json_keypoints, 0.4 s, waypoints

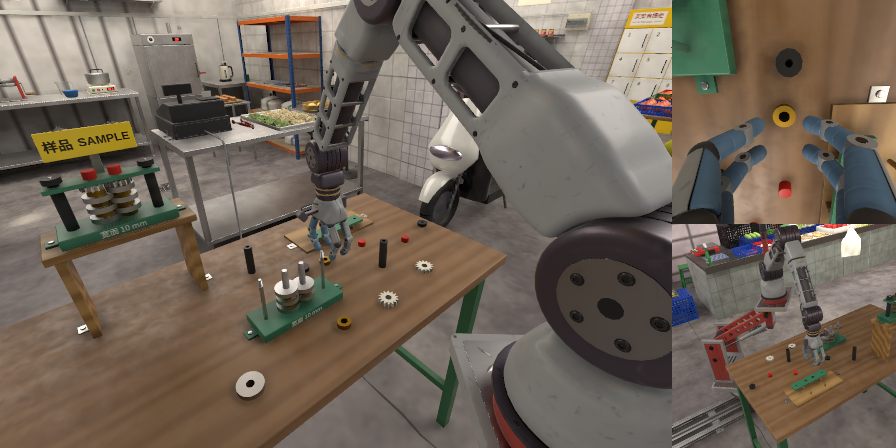R 558 -502 39, -1 -1 -100, 67 -74 0, 41, tips 18 -29 146, 18 29 146, -18 29 147, -18 -29 147. Base. Camera 501 223 516, 5 -87 -49, -100 -5 -2
{"arm": {"points": [558.9, -501.2, 159.3, 537.1, -479.0, 39.4, 578.3, -524.5, 39.2], "thumb": [18.1, -28.5, 146.1], "index": [18.4, 28.8, 146.1], "middle": [-18.4, 29.3, 146.9], "ring": [-18.4, -29.1, 146.9]}, "base": [0.0, 0.0, 0.000]}

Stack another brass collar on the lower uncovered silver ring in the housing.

{"arm": {"points": [560.7, -500.8, 133.2, 538.9, -478.8, 13.3, 580.1, -524.3, 13.1], "thumb": [18.3, -28.1, 146.1], "index": [18.4, 28.9, 146.1], "middle": [-18.4, 29.2, 147.0], "ring": [-18.4, -29.1, 147.0]}}
